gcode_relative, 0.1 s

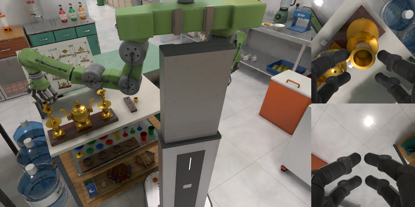R 388 -464 206, 22 -10 -97, 42 91 0, 3, tips 19 -10 146, 18 10 146, -18 10 147, -18 -10 147. L 224 675 252, 0 0 -100, 44 90 0, 37, tips 18 26 146, 18 -27 146, -18 -26 146, -18 26 146. Base. Camera -758 266 901, 78 -14 -61, -20 -98 -3

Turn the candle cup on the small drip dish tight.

T1 G91 G1 X0.0 Y0.0 Z0.0 A0.0 B0.0 C0.0 S3.6
T2 G91 G1 X0.5 Y4.0 Z0.0 A-0.1 B0.0 C12.3 S37.1
